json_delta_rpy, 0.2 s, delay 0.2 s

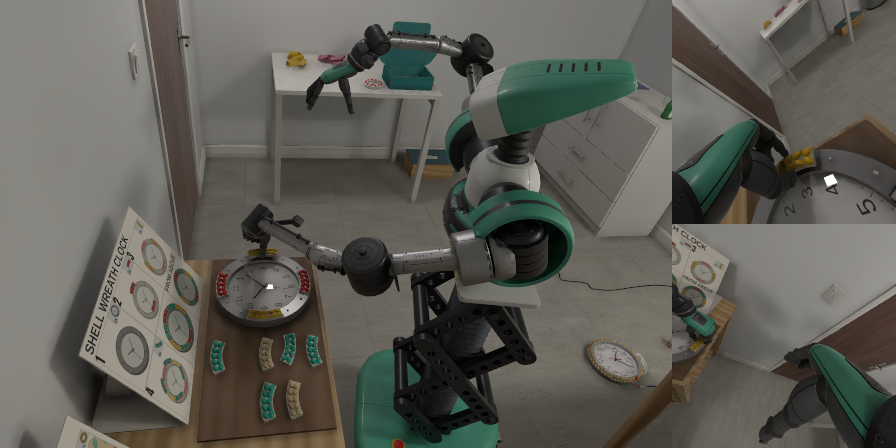R 442 -309 409, 0 0 -100, 100 0 0, 96, tips 15 -12 123, 21 106 124, 4 106 125, -13 107 122, -28 104 102. L 585 -64 62, -1 -2 -100, -27 96 -2, 12, tips 15 -28 124, 16 -65 125, 7 -44 67, -10 -41 59, -22 -40 54. Base. Camera 369 909 955, 1 -79 -62, -99 -9 10

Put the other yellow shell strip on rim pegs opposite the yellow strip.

{"left": {"position": {"x": -0.2, "y": -0.2, "z": -3.0}, "grip": 0.00}}
